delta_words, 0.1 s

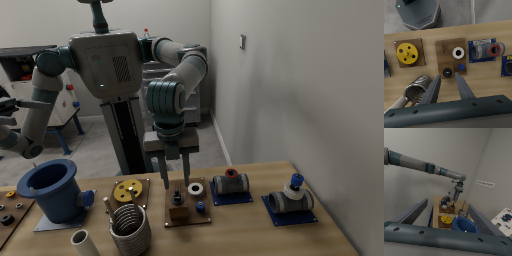R -535 276 572, 99 7 -14, -13 -14 -98, 128. L -63 425 395, 0 100 1, 99 0 12, 45. Base. Camera 568, -2 53 85, 100 5 0

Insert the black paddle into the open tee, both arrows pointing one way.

R right 0 L left 3 down 3 near 3 tipnear 1 cw 2 B500500500
